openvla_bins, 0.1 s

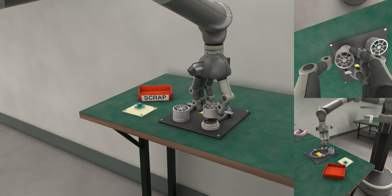R 214 26 1081, 5 93 35, -53 -27 80, 52, tips 0 -35 176, 30 27 177, 0 40 178, -30 25 176. Camera 508, -5 -93 -36

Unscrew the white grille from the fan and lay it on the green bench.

131 131 116 129 164 141 62 128 128 128 128 128 128 128 128 128 128 128 128
